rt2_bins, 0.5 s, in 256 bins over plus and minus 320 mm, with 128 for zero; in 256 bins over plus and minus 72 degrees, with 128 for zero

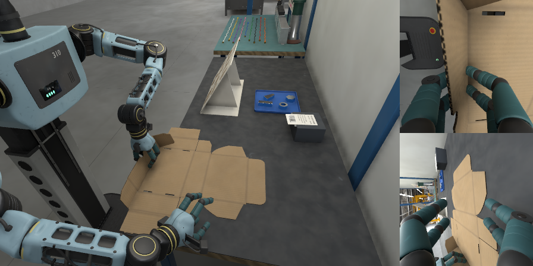R 617 -202 878, 37 83 -43, -7 -43 -90, 60, tips 19 -38 131, 19 38 131, -19 38 131, -19 -38 131. L 359 12 818, 9 0 -100, 100 -1 9, 0, tips 19 5 129, 19 -7 131, -19 -7 131, -19 6 130. Base. Camera 719 -545 1435, -20 76 -62, 98 21 -6

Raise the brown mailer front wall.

0 128 129 124 130 132 126 117 128 128 128 128 128 128 128 128 128 128 128 128 128 128 128 128 128 128 254 128 128 128 128 128 128 128 128 128 128 128 128 128 128 128
